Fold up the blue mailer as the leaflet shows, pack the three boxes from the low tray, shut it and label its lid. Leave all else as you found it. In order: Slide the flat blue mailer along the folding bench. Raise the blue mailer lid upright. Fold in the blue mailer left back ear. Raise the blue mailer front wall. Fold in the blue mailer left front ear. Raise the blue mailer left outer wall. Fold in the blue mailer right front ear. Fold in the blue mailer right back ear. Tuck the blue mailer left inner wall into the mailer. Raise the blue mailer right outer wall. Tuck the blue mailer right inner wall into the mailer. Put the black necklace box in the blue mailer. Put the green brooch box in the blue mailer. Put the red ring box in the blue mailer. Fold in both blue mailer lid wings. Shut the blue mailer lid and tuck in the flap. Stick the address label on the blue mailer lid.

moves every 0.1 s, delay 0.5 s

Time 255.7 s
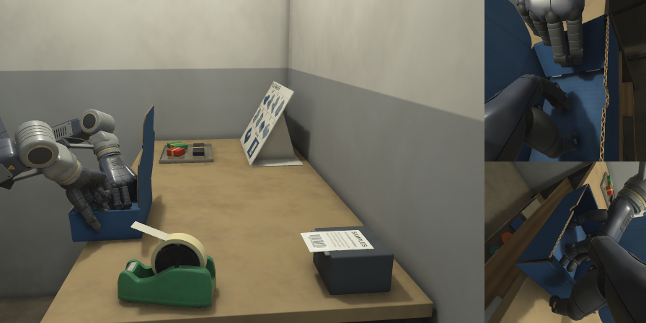C516 R421593466540592498490506599047t515516624i524578625m507577626r490540566l478539559e344577413 L421600497500600500437500578037t515481624i523430625m506428625r490460564l479461558e339578537

hold
Rt500505501i498500501m497494500
Rt502519501
Rt502519501i497493500
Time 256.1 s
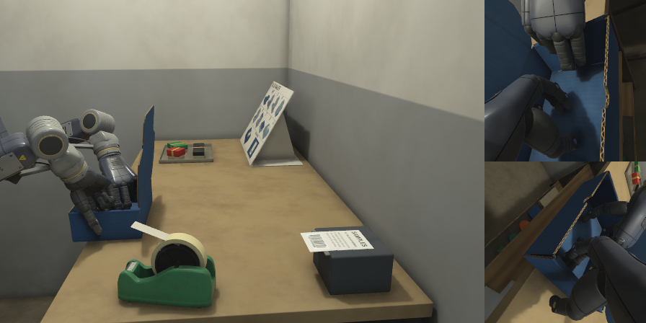C516 R422595465539591485491521597045t515516624i523575625m507577626r490540566l478539559e349574413 L421600497500600500437500578037t515481624i523430625m506428625r490460564l479461558e339578537

Rt502516499i498488499
Rt501508499m500497499
hold
Rt499506499m500499500
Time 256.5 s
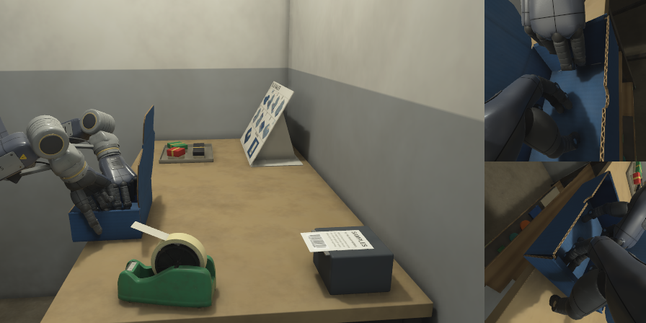C516 R422595465539591484491521597042t515518624i522576626m505574626r490540566l478539559e349574413 L421600497500600500437500578037t515481624i523430625m506428625r490460564l479461558e339578537

Rt499510498
Rt500514496m501501500
Rt500517494m501501500
Rt499516494
Rt498515494
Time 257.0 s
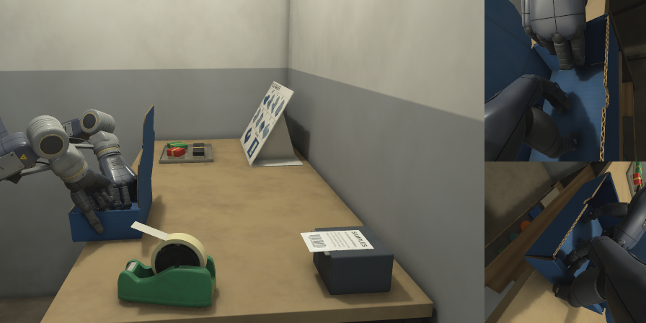C516 R422595465539591484490521597022t517535625i520573626m504571625r490540566l478539559e349574413 L421600497500600500437500578037t515481624i523430625m506428625r490460564l479461558e339578537

hold
Rt499506498i503493499m502496499
Rt502522490i502485496m501488496r500500498l501501498
Rt504537479i501476493m501480492r500500497
Rt504542474i499474492m500478491l501501497
